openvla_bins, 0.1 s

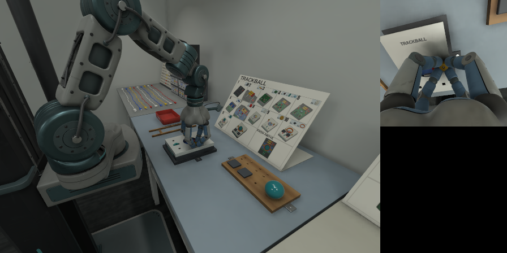R 20 62 686, 2 89 45, -50 40 -77, 14, tips 0 -17 157, 16 0 156, 0 16 157, -16 0 157. Base. Camera 1224, -2 -89 -45

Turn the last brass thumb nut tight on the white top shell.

128 128 128 128 110 119 20 128 126 128 130 128 129 128 130 129 126 128 129 128 128 128
